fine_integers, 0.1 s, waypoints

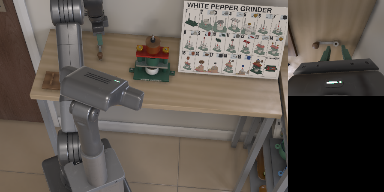R 620 -272 53, 0 -3 -100, 97 -25 0, 36. Base. Camera -630 86 1372, 54 -25 -80, -41 -91 1
61955,-27179,5342,24640,19151,-335,3584,0,0,0

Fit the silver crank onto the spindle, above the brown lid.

62016,-27170,4636,24707,19314,-26,3584,-18,-92,0
